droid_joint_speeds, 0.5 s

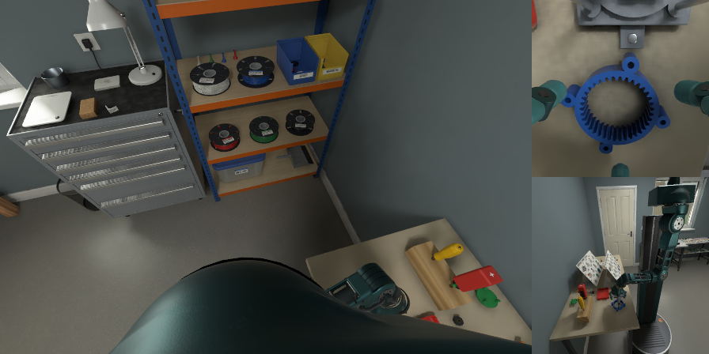R joints 77 -2 104 -27 -72 -137, 112 -340 55, 0 0 -100, 47 88 0, 103, tips 0 -60 153, 52 30 152, -52 30 152. Torso joints 822. Base. Camera 99 -17 856, 55 -13 -82, -23 -97 0

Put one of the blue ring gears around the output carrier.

[0.00, 0.00, -0.21, -0.04, 0.19, 0.11, 0.30, 0.000, 0.000, 0.000, 0.000, 0.000, 0.000, 0.000, 0.000, 0.000, 0.000, 0.000, 0.000, 0.000]
